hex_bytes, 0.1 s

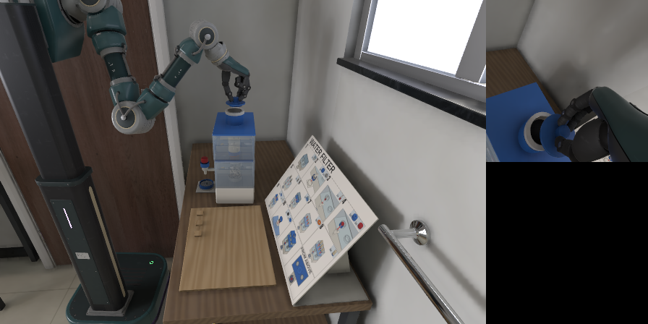R -25 253 901, 0 100 -1, 88 0 48, 13, tips 15 32 124, 24 60 125, 6 60 125, -10 43 56, -22 42 51. Base. Camera 628, 0 49 87, 100 0 0

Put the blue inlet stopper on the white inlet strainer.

8298108438037FA7EFFE9800800800800800800800800800800800800800800800800800800
